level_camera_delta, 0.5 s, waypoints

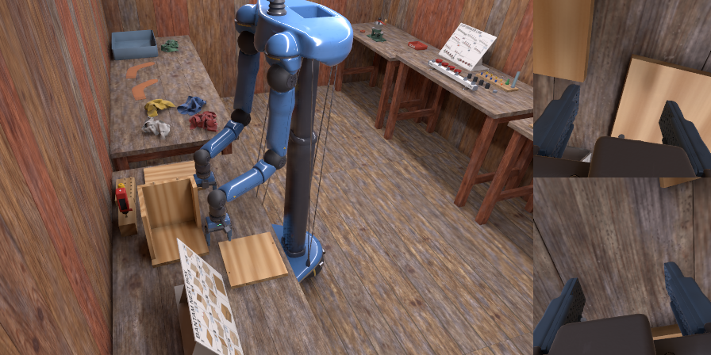R -279 1230 1505, 1 100 0, -96 1 -27, 80. L -186 1228 1206, -2 100 -1, 94 2 34, 80. Base. Camera 1300, 1 60 80, 100 -2 0

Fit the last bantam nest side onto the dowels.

R502507503500497500500 L501508504501505497500 B499501500
